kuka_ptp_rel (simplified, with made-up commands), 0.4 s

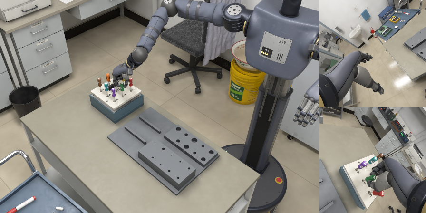R joints 67 82 -86 94 47 -70 93, 467 -598 1028, -3 0 -100, 38 -92 -1, 10, tips 15 29 124, 15 63 126, 7 45 63, -10 43 56, -22 41 51. L joints 109 68 -75 122 88 -87 44, 458 255 1341, 0 0 -100, -98 19 0, 96, tips 15 12 123, 21 -106 124, 4 -106 125, -13 -107 122, -28 -104 102. Torso joints 853. Base. Camera 1413 362 2143, -58 -44 -69, -60 80 0

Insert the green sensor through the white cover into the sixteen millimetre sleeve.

R: GRIP(15.1)
R: SET_thumb({thumb_x -0.2, thumb_y -1.3, thumb_z 0.0})
R: SET_index({index_x 0.2, index_y 1.7, index_z 0.0})
R: SET_middle({middle_x -0.4, middle_y 0.0, middle_z 6.3})
R: SET_ring({ring_x 0.3, ring_y -2.9, ring_z 8.3})
R: SET_little({little_x 0.3, little_y -1.7, little_z 5.6})
